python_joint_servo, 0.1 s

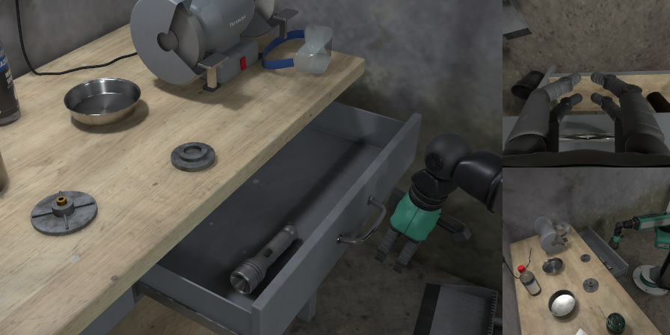R joints -29 2 8 4 -78 -109, 517 275 728, 15 17 -97, -73 68 0, 14, tips 18 -15 147, 18 15 147, -18 15 147, -18 -15 147. Torso joints 638. Camera -236 654 1509, 80 -12 -59, -16 -99 -1
arm.servo_j([-0.499, 0.002, 0.008, 0.077, -1.359, -1.903])
arm.gripper.move(0.014)
arm.move_thumb(0.018, -0.015, 0.147)
arm.move_index(0.018, 0.015, 0.147)
arm.move_middle(-0.018, 0.015, 0.147)
arm.move_ring(-0.018, -0.015, 0.147)
torso.move(0.638)

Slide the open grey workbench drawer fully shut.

arm.servo_j([-0.501, 0.004, 0.010, 0.076, -1.359, -1.901])
